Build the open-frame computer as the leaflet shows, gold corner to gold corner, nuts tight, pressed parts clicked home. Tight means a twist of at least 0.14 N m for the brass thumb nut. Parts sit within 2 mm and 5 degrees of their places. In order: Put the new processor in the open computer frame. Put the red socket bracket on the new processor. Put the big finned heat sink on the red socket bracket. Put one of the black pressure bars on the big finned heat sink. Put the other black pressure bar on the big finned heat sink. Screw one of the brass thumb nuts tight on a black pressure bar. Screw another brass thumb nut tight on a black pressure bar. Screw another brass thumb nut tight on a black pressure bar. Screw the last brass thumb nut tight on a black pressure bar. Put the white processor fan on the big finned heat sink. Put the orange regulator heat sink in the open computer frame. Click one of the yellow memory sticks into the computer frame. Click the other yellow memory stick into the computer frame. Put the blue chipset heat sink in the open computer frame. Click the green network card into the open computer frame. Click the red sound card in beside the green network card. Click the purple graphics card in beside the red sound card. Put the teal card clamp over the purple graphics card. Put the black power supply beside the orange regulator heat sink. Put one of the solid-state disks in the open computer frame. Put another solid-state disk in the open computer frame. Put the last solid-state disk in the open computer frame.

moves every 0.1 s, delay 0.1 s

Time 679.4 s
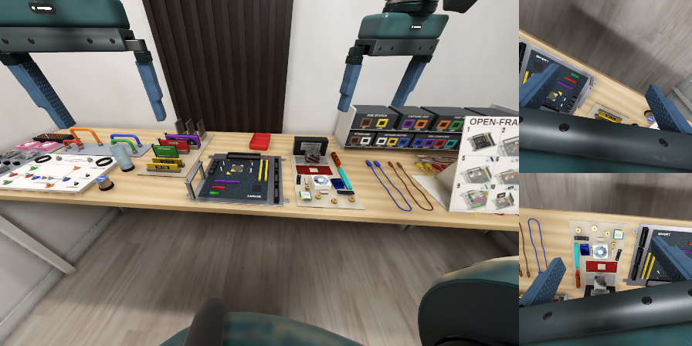C538 R556526338499600500402499478110e602487280 L450524313500600499402500478110e405483256 E487538

hold
E490500
E469500
E447500
E440500
E454500
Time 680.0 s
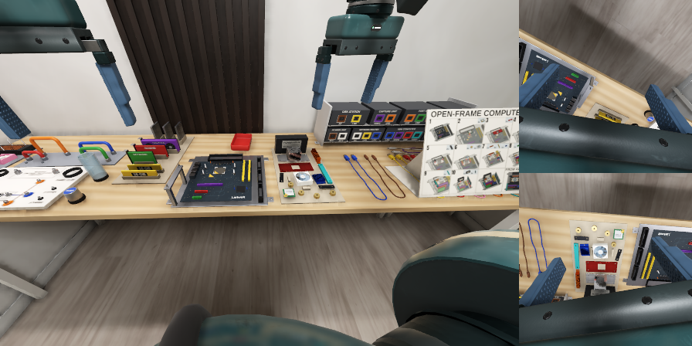C538 R540526344499600500406499465110e594487294 L439524305500600499406500465110e403483241 E479538

hold
hold
hold
hold
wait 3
E514506
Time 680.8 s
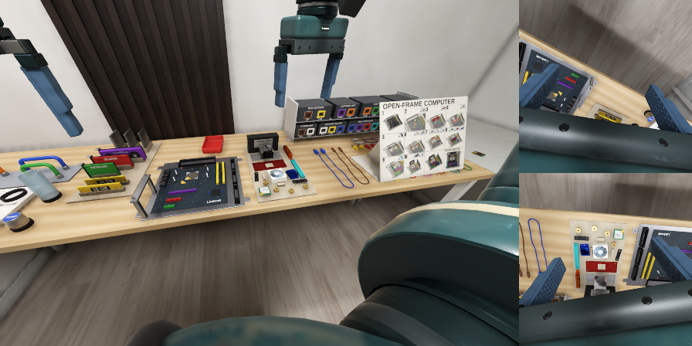C538 R526526348500600500412499453110e585487305 L431524297500600499412500453110e402483229 E472538

E542518
E573532
E593540
E592540
E569530
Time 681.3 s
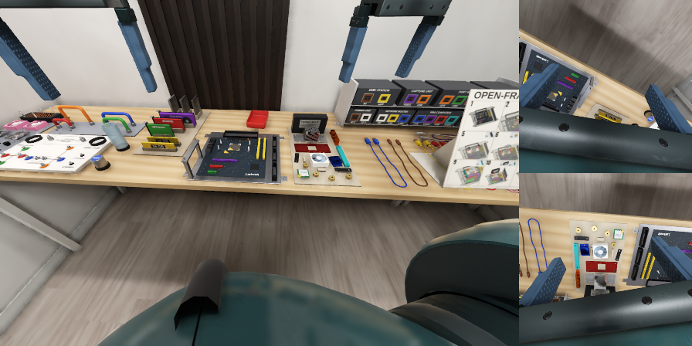C546 R560523337499600500402499483110e604484277 L454522317500600499402500483110e406480261 E489545

hold
hold
hold
hold
hold
hold
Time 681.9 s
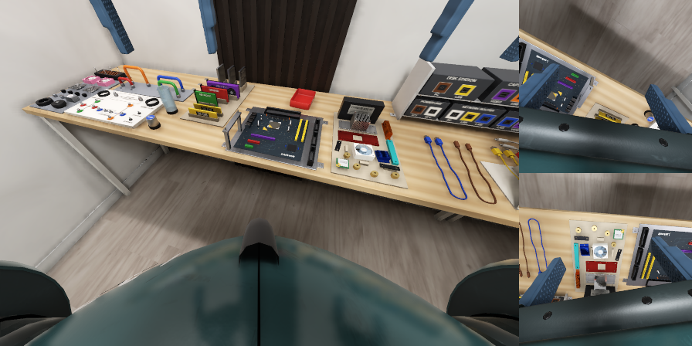C550 R579522325499600500400499501110e611483259 L470520325500600499400500501110e413479279 E500550

hold
B502501498
B510505493
B521510485
B531515477
B540520471
B547523466
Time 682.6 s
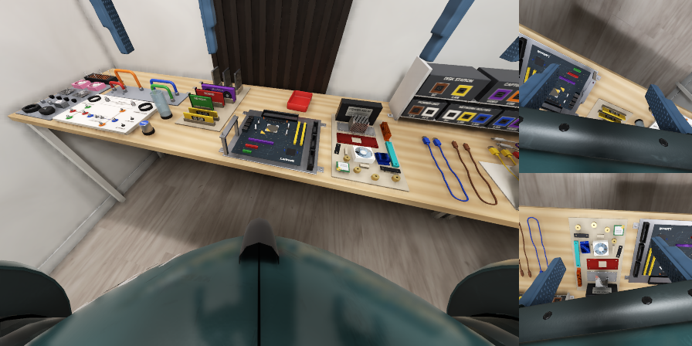C550 R579522325499600500400499501110e610483259 L470520325500600500400500501110e413479279 E500550

B553525462
B556526459
B558527458
B557527459
B554526460
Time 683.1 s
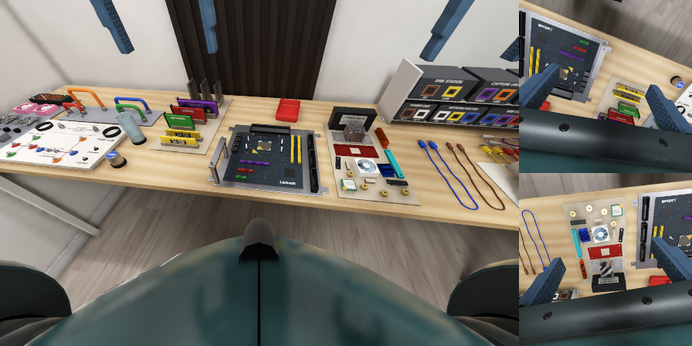C550 R579522325499600500400499501110e611483258 L470520325500600499400500501110e413479279 E500550

B549523464
B542520469
B533516475
B524512482
B514506490
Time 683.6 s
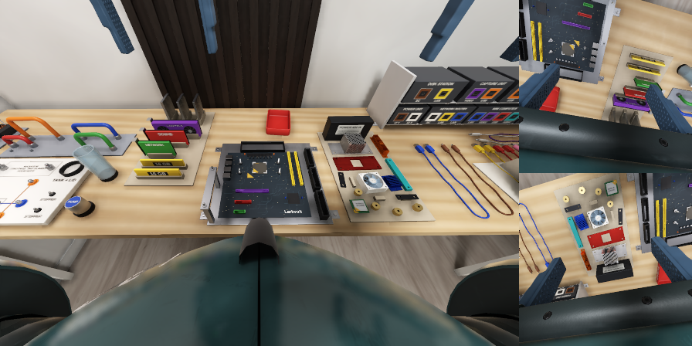C550 R579522325499600500400499501110e611483258 L470521325500600499400500501110e413479279 E500550

hold
hold
hold
hold
hold
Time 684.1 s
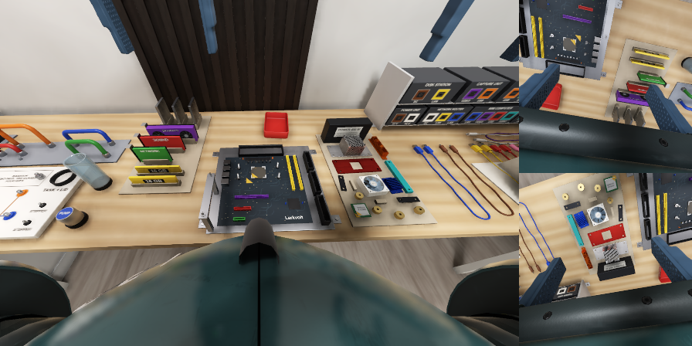C550 R579522325499600500400499501110e610483259 L470520325500600499400500501110e413479280 E500550

hold
hold
hold
L502501500500500499500
L505501500500499497500
L510502499499497495500
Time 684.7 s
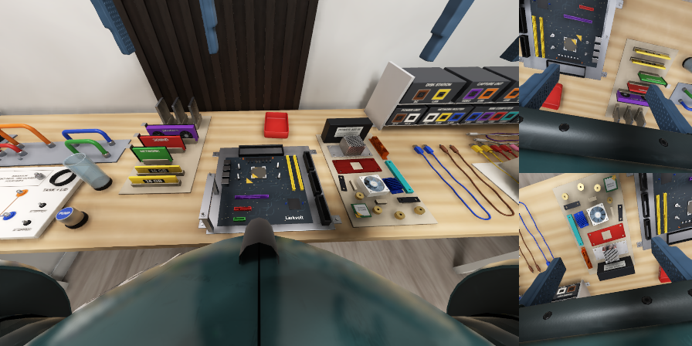C550 R579522325499600500400499501110e610483259 L471521325501600500400501501110e413479279 E500550

L514503498498496492500
L519504498498494490500e498501500
L522503498497493487500e498501499
L527502497496491485500e497503501
L530501497495489483500e495504502
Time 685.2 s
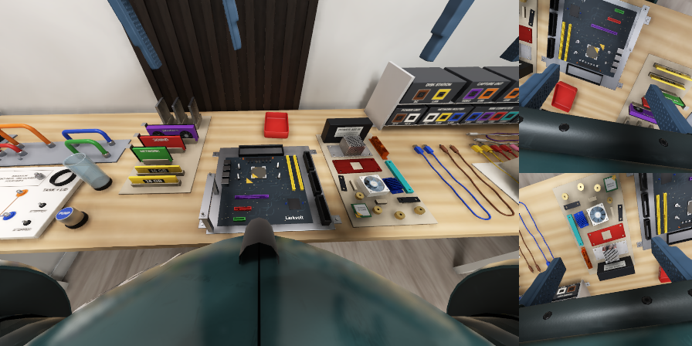C550 R579522325499600500400499501110e610483259 L481522324520598496402519490110e412480280 E500550

L533498496493488481500e495504502
L535494496491486479500e495505502
L537490497489483477500e494506503
L537486499486481476500e493506503
L536481501483479475500e493507503
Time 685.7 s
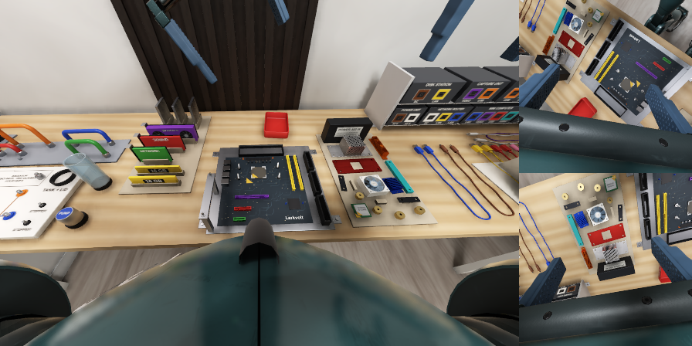C550 R579522325499600500400499501110e610483259 L500519322557582492424549458110e410482281 E500550

L534477504480477474500e493507503
L530474509477476474500e493508503
L525472514474474473500e492508503
L519471520471473473500e492509503
L512472526468473473500e492509503
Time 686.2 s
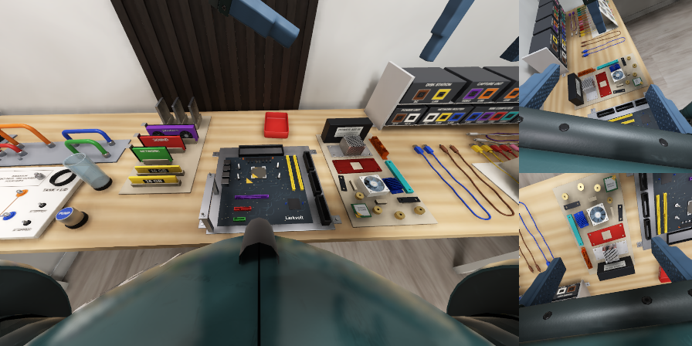C550 R579522325499600500400499501110e610483258 L517506326591542500480543412110e407486283 E500550

L504476532466472473500
L495481538464471474500
L487489541462470474500
L480498544461470474500
L472508545462469475500
